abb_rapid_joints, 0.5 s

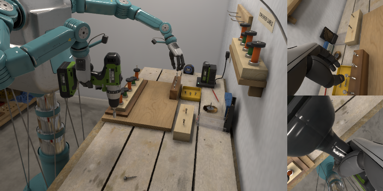R joints 54 57 -50 128 84 -99 148, 346 -183 257, -8 73 -68, 7 -67 -74, 0, tips 14 59 109, 21 44 88, 5 37 78. L joints 86 42 -108 54 128 -36 -54, 625 321 169, 11 4 -99, -71 71 -5, 21, tips 15 -29 124, 21 -65 125, 4 -65 125. Torso joints 446. Base. Camera 748 -1034 648, -20 88 -44, 97 24 3
T_ROB_R: MoveAbsJ [54.5,56.8,-49.8,128.5,84.3,-98.8,147.8], vmax, fine, tool0;
T_ROB_R: g_MoveTo 0.0;
T_ROB_R: Set_thumb [14.3,58.5,108.8];
T_ROB_R: Set_index [20.9,44.3,88.0];
T_ROB_R: Set_middle [4.9,37.1,78.4];
T_ROB_L: MoveAbsJ [86.3,42.0,-107.7,54.3,128.4,-35.7,-54.2], vmax, fine, tool0;
T_ROB_L: g_MoveTo 20.6;
T_ROB_L: Set_thumb [15.2,-29.0,124.0];
T_ROB_L: Set_index [21.4,-64.6,125.0];
T_ROB_L: Set_middle [4.1,-64.5,125.3];
Set_torso [445.7];
Set_base [0.0,0.0,0.0];

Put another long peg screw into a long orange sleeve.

T_ROB_R: MoveAbsJ [55.2,56.7,-49.8,129.6,83.7,-99.7,148.7], vmax, fine, tool0;
T_ROB_R: Set_thumb [20.3,89.9,80.5];
T_ROB_R: Set_index [19.1,32.6,74.8];
T_ROB_R: Set_middle [5.7,34.9,68.7];
T_ROB_L: MoveAbsJ [78.4,38.0,-102.2,45.6,130.6,-35.7,-61.7], vmax, fine, tool0;
T_ROB_L: g_MoveTo 20.8;
T_ROB_L: Set_thumb [15.1,-28.8,124.1];
T_ROB_L: Set_index [21.4,-64.7,125.0];
T_ROB_L: Set_middle [4.1,-64.6,125.3];
Set_base [0.0,0.1,0.0];
